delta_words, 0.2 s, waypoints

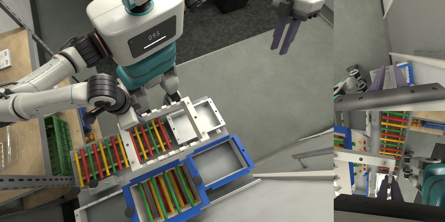R -123 585 201, 14 99 7, -38 -1 92, 10. L 381 493 432, 13 94 -32, 36 -34 -87, 30. Base. Camera 912, -4 93 37, 100 4 0

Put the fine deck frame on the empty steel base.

R right 34 down 14 away 40 tipright 1 close 10 L right 0 tipaway 0 B500500500
